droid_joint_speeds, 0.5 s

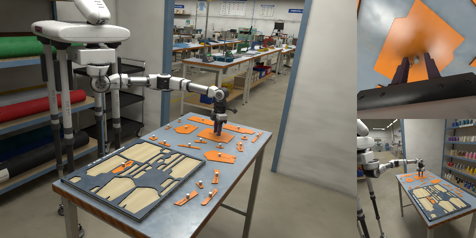R joints -70 90 92 53 89 89 131, 731 463 24, 0 0 -100, 91 -42 0, 34. Torso joints 598. Base. Camera 1651 -632 622, -71 61 -35, 64 77 6

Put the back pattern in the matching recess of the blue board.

[0.00, -0.01, 0.01, 0.01, 0.01, -0.01, 0.00, 1.00, 0.000, 0.000, 0.000, 0.000]
